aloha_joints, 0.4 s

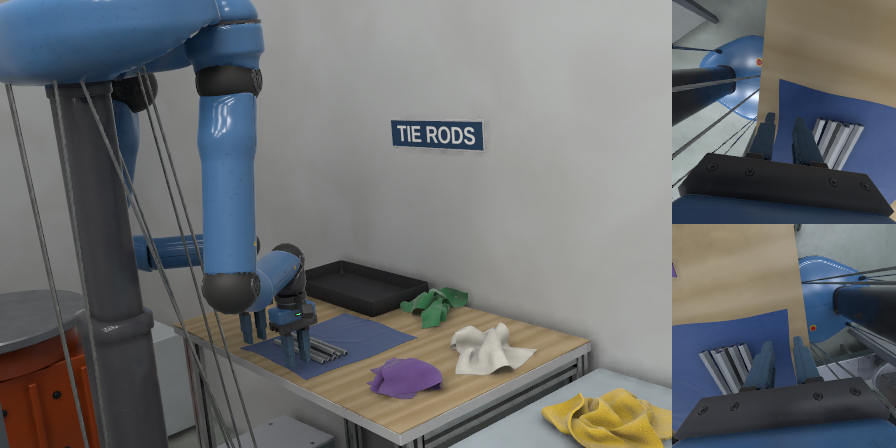R joints -39 -23 112 0 -89 -50, 241 -86 894, 0 -1 -100, -100 2 0, 28. L joints -36 -24 114 0 -90 -55, 245 97 901, 0 0 -100, 100 -1 0, 26. Torso joints 845. Base. Camera -632 -1452 1544, 58 78 -22, 79 -61 -9
[-0.626, -0.416, 1.982, -0.003, -1.571, -0.953, 0.28, -0.681, -0.407, 1.957, -0.006, -1.552, -0.867, 0.30, 0.845, 0.000, 0.000, 0.000]

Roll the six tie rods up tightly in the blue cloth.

[-0.632, -0.418, 1.938, -0.004, -1.524, -0.947, 0.28, -0.691, -0.401, 1.925, -0.004, -1.524, -0.857, 0.30, 0.845, 0.000, 0.000, 0.000]
